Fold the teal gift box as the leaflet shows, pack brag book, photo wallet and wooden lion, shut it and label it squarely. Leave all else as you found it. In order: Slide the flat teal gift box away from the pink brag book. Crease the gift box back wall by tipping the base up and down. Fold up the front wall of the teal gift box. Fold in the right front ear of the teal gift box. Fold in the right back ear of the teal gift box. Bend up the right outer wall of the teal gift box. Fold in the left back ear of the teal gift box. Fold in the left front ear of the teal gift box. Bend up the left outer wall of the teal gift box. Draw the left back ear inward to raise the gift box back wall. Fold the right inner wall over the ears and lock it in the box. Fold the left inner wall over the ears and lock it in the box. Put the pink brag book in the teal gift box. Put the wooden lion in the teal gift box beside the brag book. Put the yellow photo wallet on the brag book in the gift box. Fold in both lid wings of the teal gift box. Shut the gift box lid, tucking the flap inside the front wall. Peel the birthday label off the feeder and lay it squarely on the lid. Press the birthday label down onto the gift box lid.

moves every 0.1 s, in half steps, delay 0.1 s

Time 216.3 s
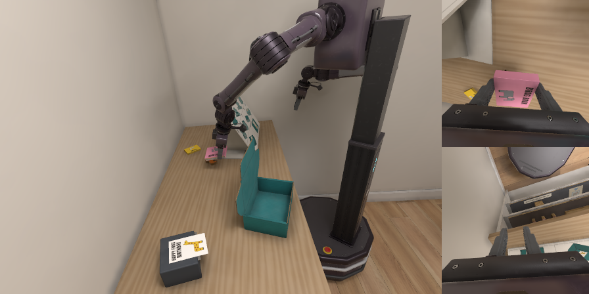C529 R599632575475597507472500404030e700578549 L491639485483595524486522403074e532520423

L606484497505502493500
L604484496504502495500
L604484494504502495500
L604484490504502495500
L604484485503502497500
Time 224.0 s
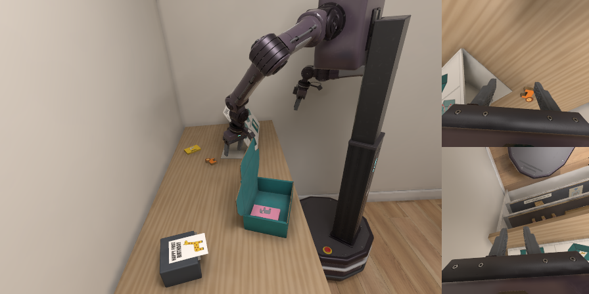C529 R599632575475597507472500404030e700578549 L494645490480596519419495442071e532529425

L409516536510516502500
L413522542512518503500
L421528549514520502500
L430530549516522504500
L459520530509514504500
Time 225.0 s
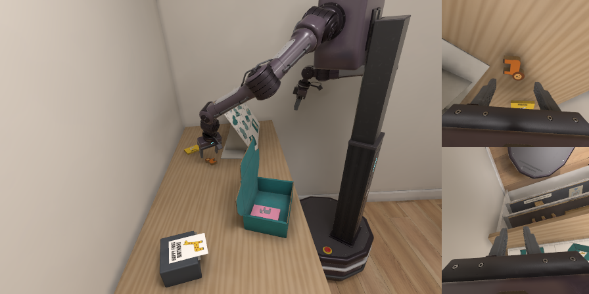C529 R599632575475597507472500404030e701578549 L469653504484592536409500459071e530549439

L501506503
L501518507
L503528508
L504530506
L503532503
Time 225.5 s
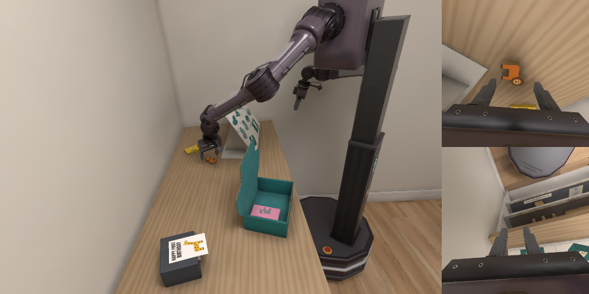C529 R599632575475597507472500404030e700578549 L468658505484592536409500459071e530553442

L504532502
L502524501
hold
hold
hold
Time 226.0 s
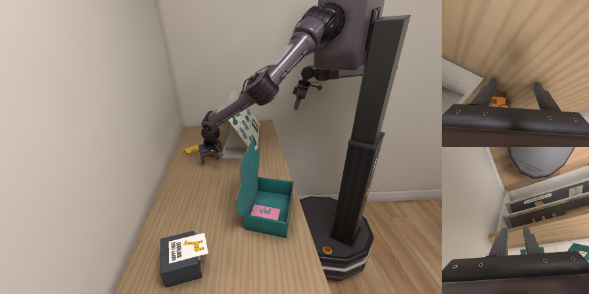C529 R599632575475597507472500404030e700578549 L468664505484592536409500459071e530556446

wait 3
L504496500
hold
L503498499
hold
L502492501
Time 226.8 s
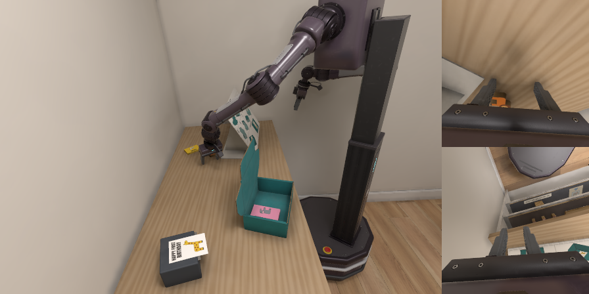C529 R599632575475597507472500404030e700578549 L468664505484592535409500459071e530556445

L503468499
L502446505
L502452536493502497500
L502472568485504494500
L498482586482506492500
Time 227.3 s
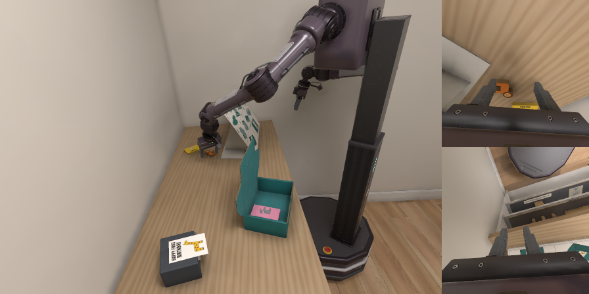C529 R599632575475597508472500404030e700578549 L468654512486594531408500460071e527554448

L498484582482506492500
L499488549489504495500
L503494514
L504498495498500499500
hold
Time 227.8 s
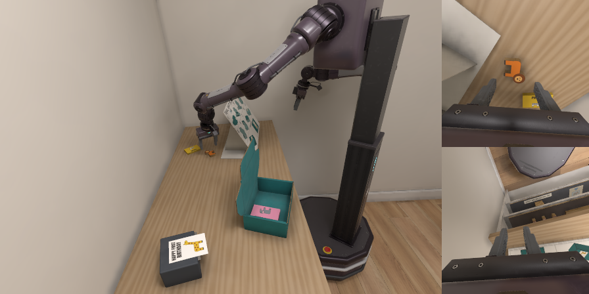C529 R599632576475597507472500404030e701578549 L467653524491597522407500463071e524555461

hold
L503498503
hold
L503506503
L502518505
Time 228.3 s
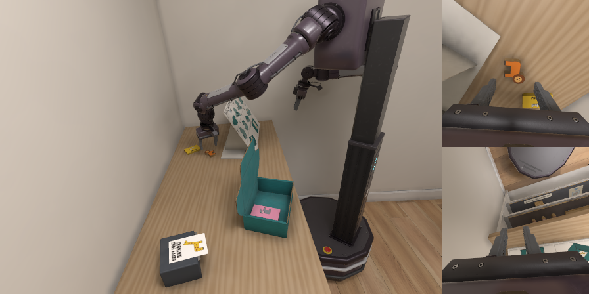C529 R599633576475597507472500404030e701578549 L467653524491597522407500463071e524556462

L501528507
L500532506
L500532504
L502532501
L503524499
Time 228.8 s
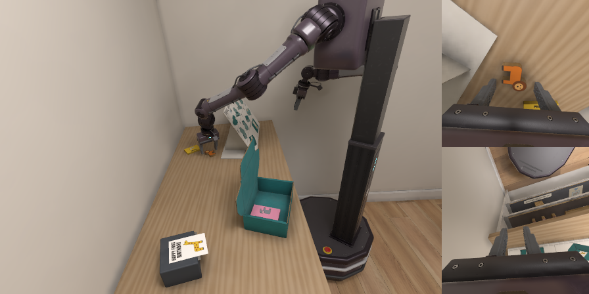C529 R599632576475597507472500404030e701578549 L467662525491597522407500463071e525559469

hold
hold
hold
hold
L502498501500498500474
hold
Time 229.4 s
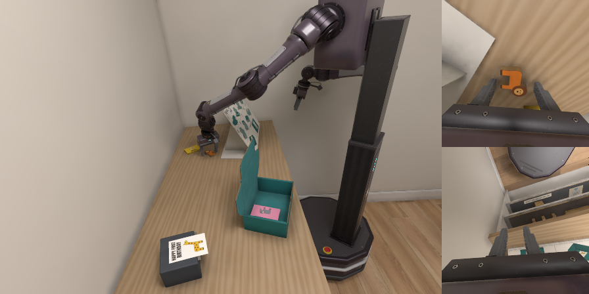C529 R599632575475597507472500404030e701578549 L467664525491597522407500463071e525559470

hold
hold
hold
hold
hold
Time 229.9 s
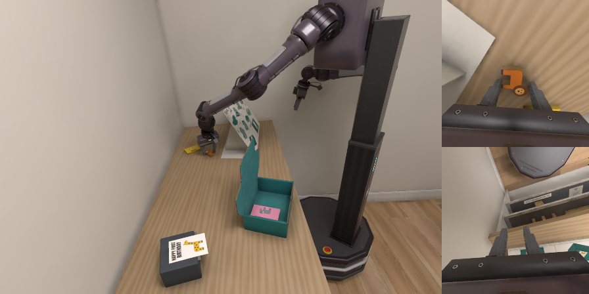C529 R599632575475597507472500404030e701578549 L467664525491597522407500462050e525559470

L504498500500500500492
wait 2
L503482499
L503454497
L504434495
L506430496
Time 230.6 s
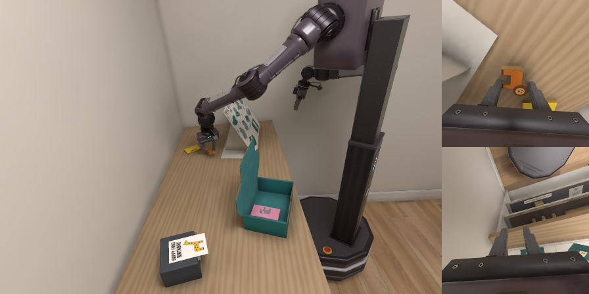C529 R599632575475597507472500404030e701578549 L467656525491597522407500462050e524557464

L497440475500494500500
L481460438500482500500
L472474412500472500500e503474447
L475478405500468500500e506472444
L483476406500466500500
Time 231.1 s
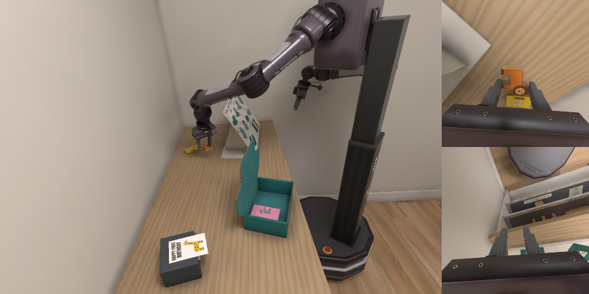C529 R599632575475597507472500404030e701578549 L462645508487597520416500446050e524550450

L493478408500466500500
L506480414500466500500
L521482420499464502500
L538486431499464502500
L560492445500466500500
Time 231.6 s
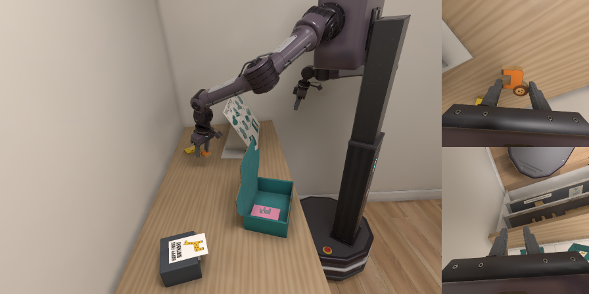C529 R599632575475597507472500404030e700578549 L464641485481597514439499421050e530540432

L579498462500468500500
L596502478500472500500
L603506493500476500500
L604508505500480500500
L602510510500482500500
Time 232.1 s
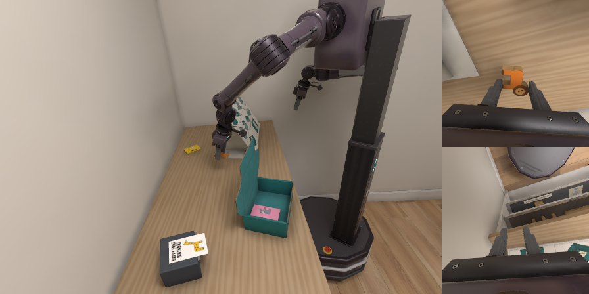C529 R599632575475597507472500404030e700578548 L490642480477597508461499408050e533525423

L602510510500484500500
L603508509501486498500
L602506504501486498500
L604502496500486500500
L603498487500488500500
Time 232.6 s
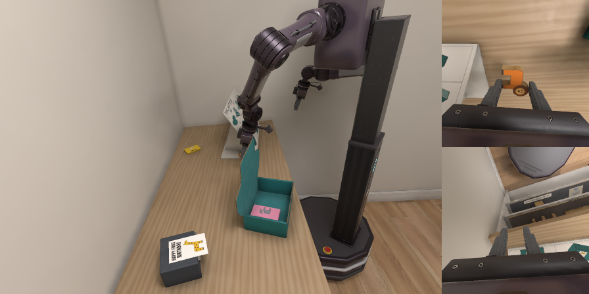C529 R599632575475597507472500404030e700578549 L517644481477597505475499403050e533522422

L599492472500488500500
L590486457500490500500
L571476439500492500500
L552468422
L534466414
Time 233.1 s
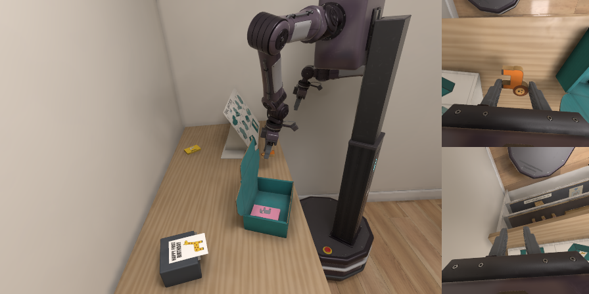C529 R599632575475597507472500404030e700578549 L539639467477597503483499401050e530508425

L516468409500502500500
L504474404502506501500
L494484402501510503500
L485498401501512503500
L479512405502514501500
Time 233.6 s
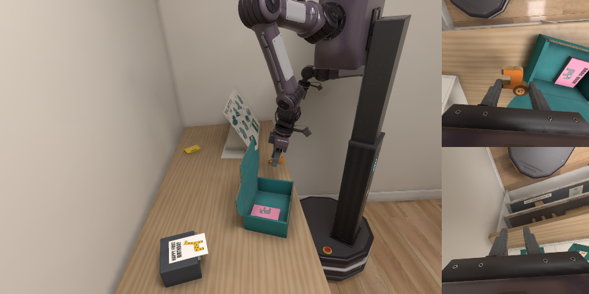C529 R599632575475597507472500404030e700578549 L539634440477597505477499403050e527496432

L473526409500516500500
L467538414499518502500
L474534439500516500500
L488516471500508500500
hold
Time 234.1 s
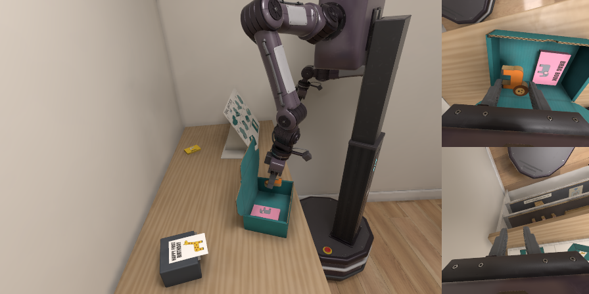C529 R599632575475597507472500404030e700578548 L532642421478597509464500407050e528502428

hold
hold
hold
hold
L502500501
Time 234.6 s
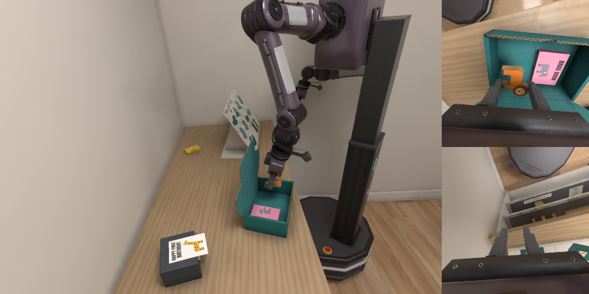C529 R599632575475597507472500404030e700578549 L532642421478597509464500407050e528502428

L501500503
hold
hold
hold
L497536501
L494572504
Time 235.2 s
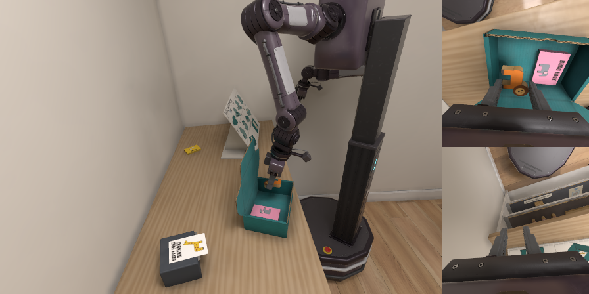C529 R599632575475597507472500404030e700578548 L532643422478597509464500407050e529505427

L496584505500498500500
L497580501
L502558501
L504532502500500500510
L501512503500500500509
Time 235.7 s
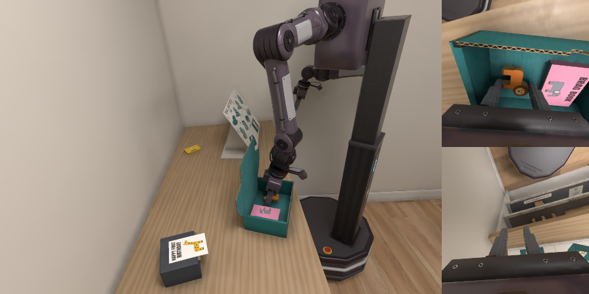C529 R599632575475597507472500404030e700578548 L530663422478597509464500407050e536521420

hold
L502502501
hold
hold
hold
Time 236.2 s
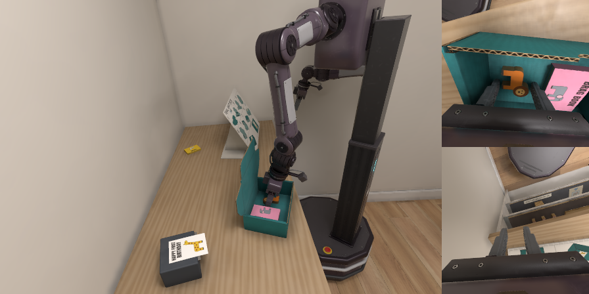C529 R599632575475597507472500404030e700578549 L530664423478597509464500407058e536521420

hold
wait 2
L508458497
L518418494
L525406493
L530410500499498502540
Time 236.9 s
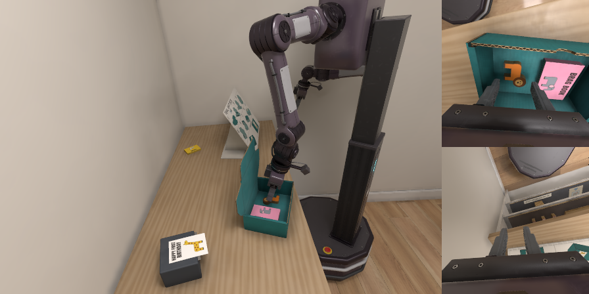C529 R599632575475597507472500404030e700578548 L533650421478597509465500407059e531510424

L531430535499492513540
L530452573499484523540
L523470594497480527540
L516480602495480526540
L506496604494480524533
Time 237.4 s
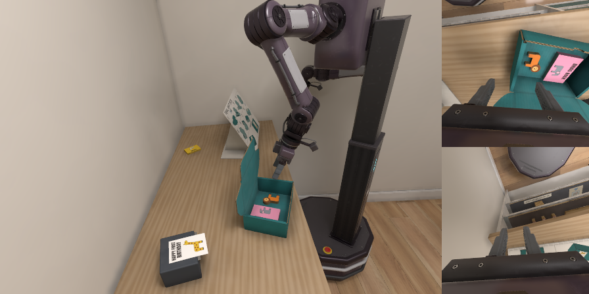C529 R599632575475597507472500404030e700578549 L539638440459591502479492403091e531509424

L497512601496482520500
L484528595497486518500
L472538588496488516500
L456544579497492512500
L440542570498498510500
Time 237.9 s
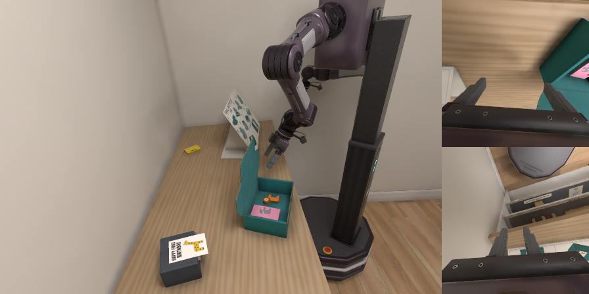C529 R599632575475597507472500404030e700578549 L533646466446584492493486401110e541536419

L424534557499506508500
L412524543500510506500
L403516529500514506500
L401510519500516504500
L399502512501518503500
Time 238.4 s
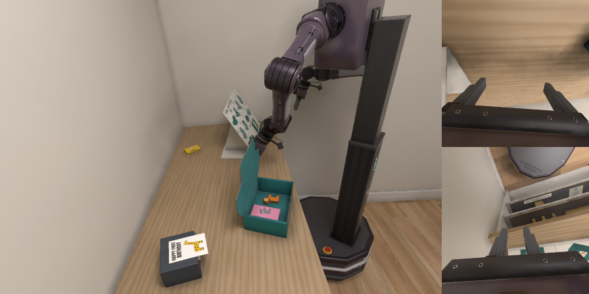C529 R599632575475597507472500404030e700578549 L507653477440580497485484403110e541541421

L401496504501520503500
L398492500501522503500
L398490500501522503500
L399486507502524501500
L403482518502526501500
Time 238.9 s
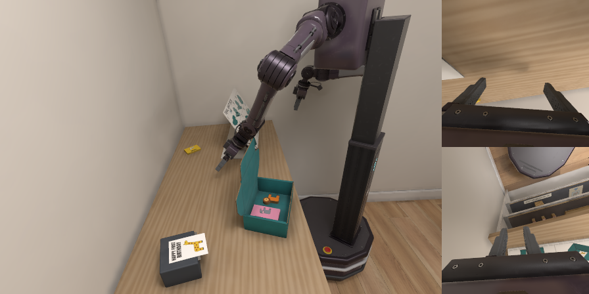C529 R599632575475597507472500404030e700578549 L479652478439579510465485408110e537537423

L406476532504528502500
L415474547504530500500
L426470562505530498500
L435466572505530498500
L446464581505528498500e481524535
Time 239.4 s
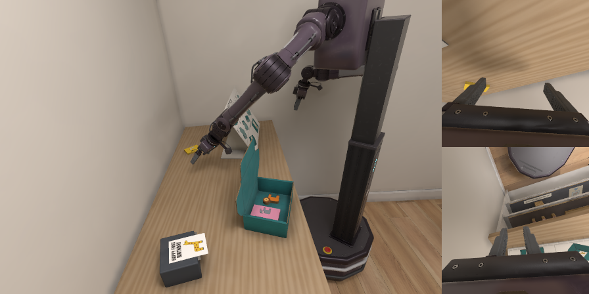C529 R599632575475597507472500404030e700578549 L455645492445578530440489421110e534542428

L458464589505528498500e476524542
L468464593506526496500
L473464595506526496500
L479462597506524496500
L485462598506524496500
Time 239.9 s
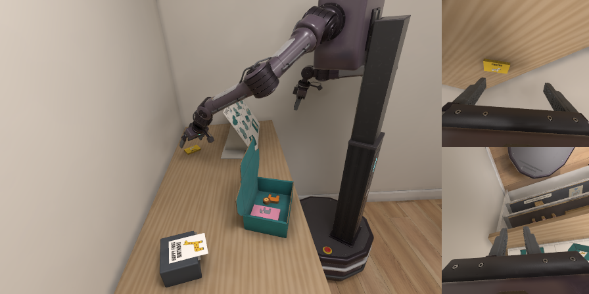C529 R599632575475597507472500404030e700578549 L445635518458578547422495438110e527548442

L491462598506524496500
L494466591506520496500
L498478556503512497500
L501490518
hold
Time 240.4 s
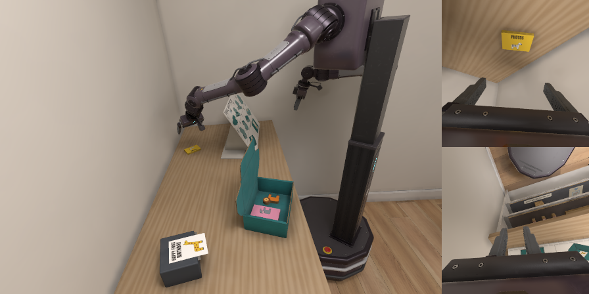C529 R599633576475597507472500404030e701578549 L443629537468577555413500450110e522550455

hold
hold
L504498502
L504498502
L504498500
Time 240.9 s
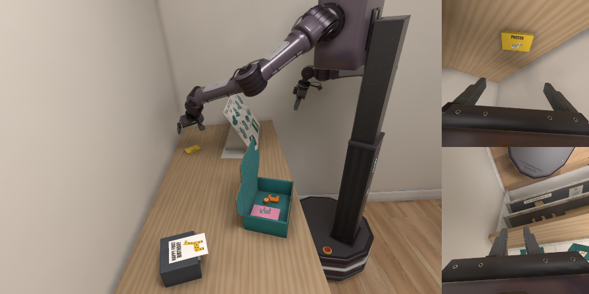C529 R599632575475597507472500404030e701578549 L443629536468577555413500450110e522550455

hold
hold
hold
hold
R502508501e496510498 L502506501e498506504
R502524501e496524498 L504520502e498520504
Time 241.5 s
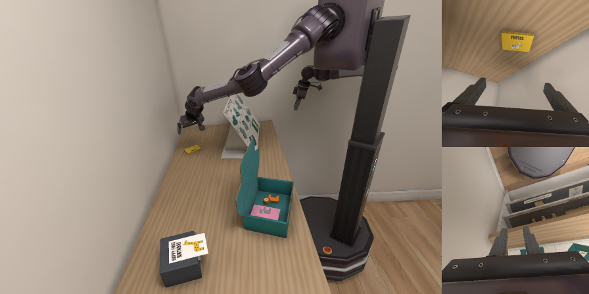C529 R599633575475597507472500404030e700579549 L443629536468577555413500450110e522551455

R503538499e496538498 L504536500e498536504
R503548499e495544496 L503548499e500546506
R502548501e495544496 L503548499e501548507
R504544502e496542498 L504542500e500544506
R504540502e498542499 L504538500e498540504
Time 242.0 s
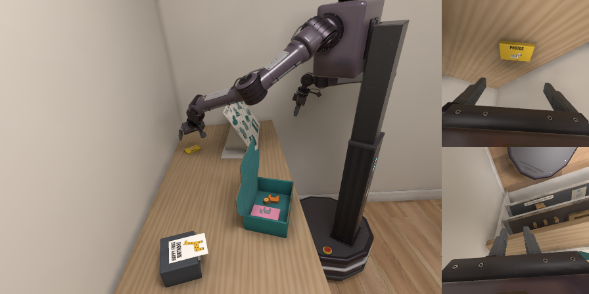C529 R599645576475597507472500404030e700590548 L443641536468577555413500450110e523562455

R503538499e497542501 L502536501e498540504
R503538499e497542501 L502536501e498542504
R502536501e497542501 L503534499e499540502
R502528501e498542506 L503526499e499536497
Re498528506 L503510499e499522497
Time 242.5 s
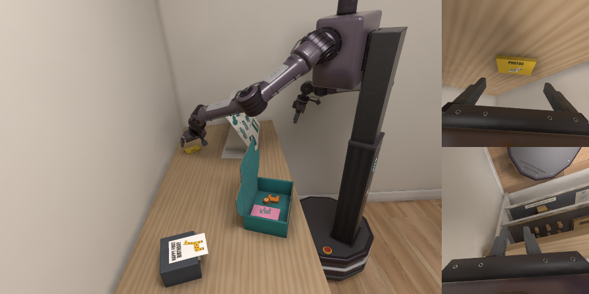C529 R599655576475597507472500404030e700601548 L443652536468577555413500450110e522573455

hold
hold
hold
L504500502
hold
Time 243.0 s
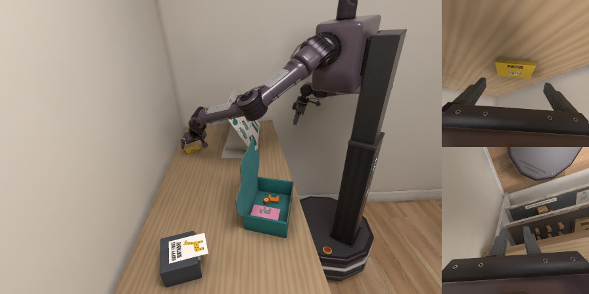C529 R599656575475597507472500404030e700602549 L443653536468577555413500450110e522574454

L499508508
L497520518
L496526520502502501500
L496528516
L501532507500500500500
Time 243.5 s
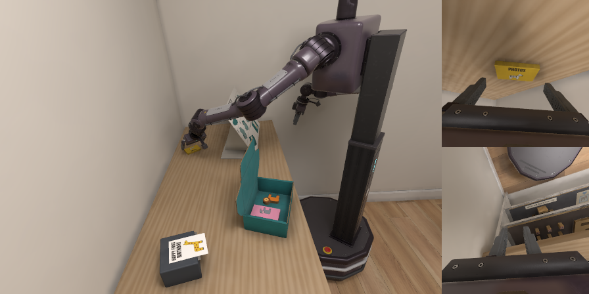C529 R599656576475597507472500404030e700602549 L442658539468576556413500451110e522576462

L503530503
L503518499
hold
hold
hold
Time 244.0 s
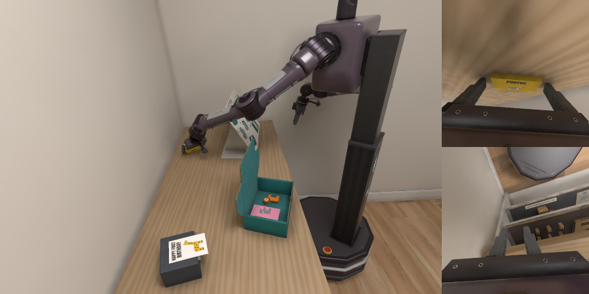C529 R599656575475597507472500404030e700602549 L442663540468576556413500451110e522578465

hold
hold
hold
L504496502
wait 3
L502498501500500500469
hold
hold
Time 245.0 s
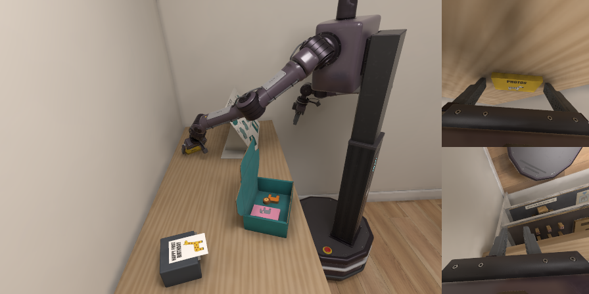C529 R599656575475597507472500404030e700602549 L442663540468576556413500450110e522578465

hold
hold
hold
L503496499500500500492
hold
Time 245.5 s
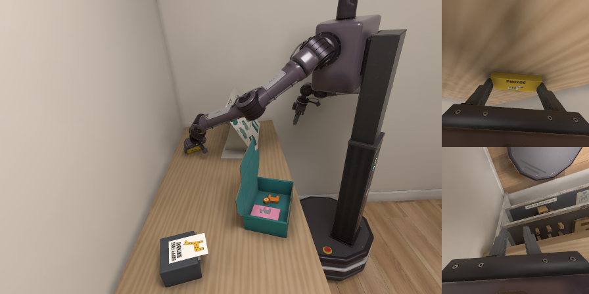C529 R599656575475597507472500404030e700602549 L442663540468577556413500451082e522578465

hold
L504498500500500500504
L505484498
L507458494
L506438492
L506434490
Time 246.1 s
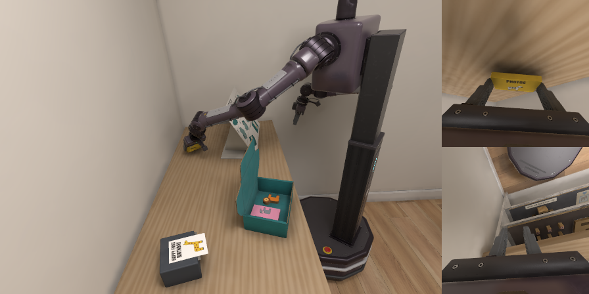C529 R599656575475597507472500404030e700602549 L442656539468577556413500450082e522576459

L512448472500496500500
L520474437500488500500
L527492409502482501500
R503500499 L529498399502480501500e526460413
L530498402500480500500
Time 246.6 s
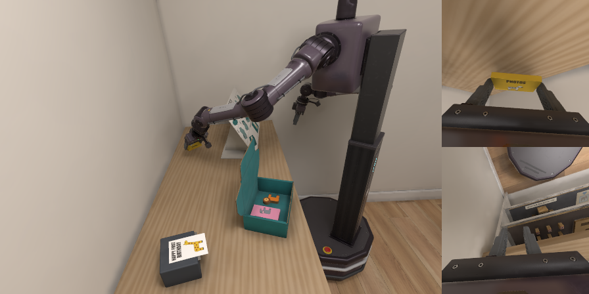C529 R599656575475597507472500404030e700602549 L447649521462576552420500440082e527568439

L530500402500480500500
L530500404500480500500
L530500404500482500500
L524498423500486500500
L512498462500492500500
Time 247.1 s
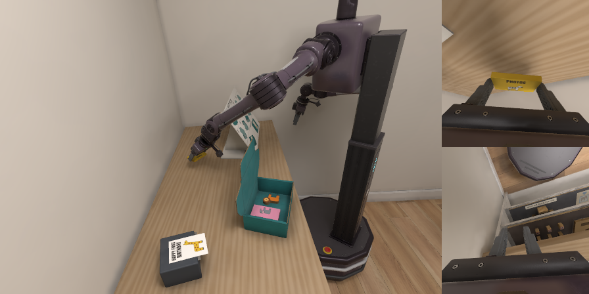C529 R599656575475597507472500404030e700602548 L454650495453577544432501427082e532550424

L504498491
hold
hold
R504496500 L503494499
R504484500e500486504 L504484500e500488500
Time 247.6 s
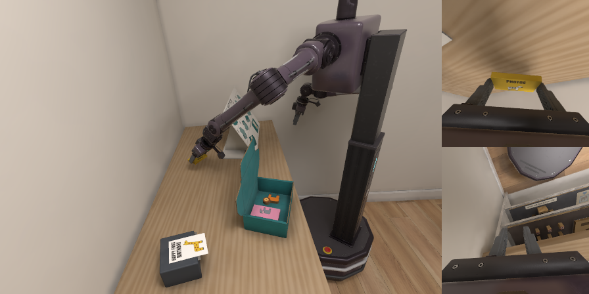C529 R599656576475597507472500404030e700602548 L455650494453577543433501426082e532549424

R503470499e499470502 L504468500e500472500
R502456501e497460503 L502454501e500460500
R502448501e500460506 L502446501e500452500
R502450501e499462508 L503448499e500454500
R504458502e498462504 L503456499e500462500
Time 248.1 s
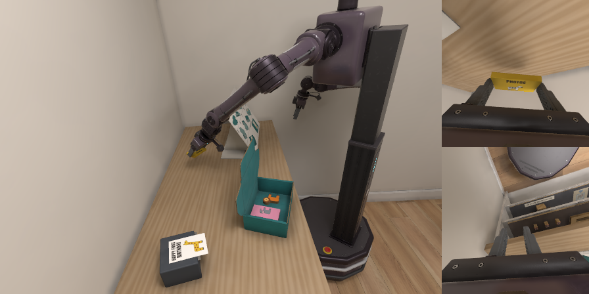C529 R599644576475597507472500404030e700592550 L455638494453577543433500426082e532537424

R503462499e497462501 L502460501e500464500
R503460499e499462502 L502458501e500462500
R503462499e499462502 L503458499e500464500
R504466502e498462499 L504462500e500468500
R504476502e496464494 L504474502e501478503
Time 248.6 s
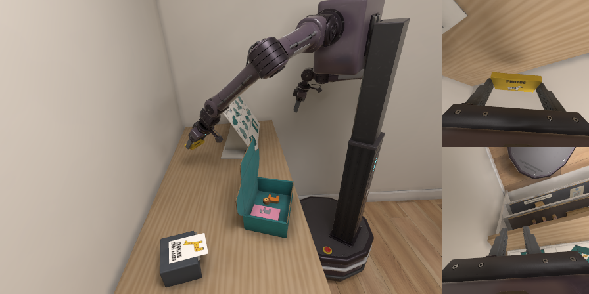C529 R599634575475597507472500404030e701581549 L455627494453577543433501426082e532526424

Re497480497 L502488501
R503498499
hold
hold
hold
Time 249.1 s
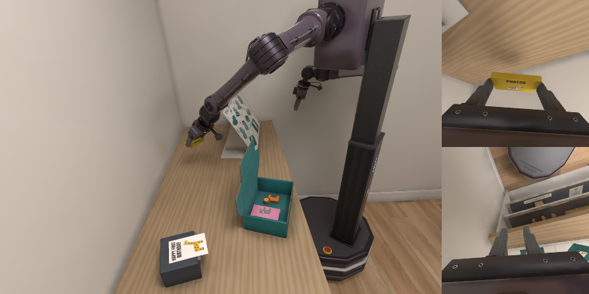C529 R599633575475597507472500404030e701578549 L454626494453577543433501426082e532525424

L545502482509496489500
L584506466518494477500
L602504463521494476500
L604500470518494477500
L606496475515494480500
